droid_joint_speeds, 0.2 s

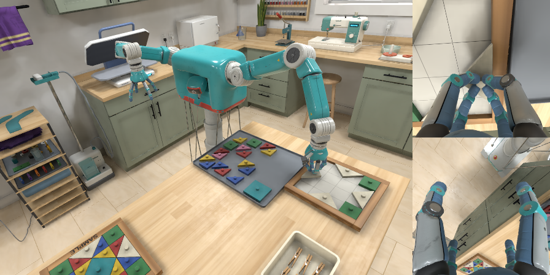R joints 106 35 -69 89 109 -98 -11, 417 -40 297, 0 0 -100, 0 100 0, 126, tips 0 -73 123, 72 0 123, 0 72 123, -72 0 123. L joints 16 120 -84 88 -33 40 -104, 117 738 44, -2 -1 -100, 65 -76 0, 10, tips 0 11 122, 12 0 122, 0 -12 122, -11 0 122. Torso joints 515. Base. Camera 922 1034 766, -53 -64 -56, -73 68 -10

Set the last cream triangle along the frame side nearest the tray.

[0.00, 0.01, 0.00, 0.01, 0.00, 0.00, 0.00, 0.00, 0.000, 0.000, 0.000, 0.000, 0.000, 0.000, 0.000, 0.000, 0.000, 0.000, 0.000, 0.000, -0.01, -0.03, 0.00, 0.01, -0.01, -0.05, 0.02, 1.00, 0.000, 0.000, 0.000, 0.000, 0.000, 0.000, 0.000, 0.000, 0.000, 0.000, 0.000, 0.000, 0.000, 0.000, 0.000, 0.00]
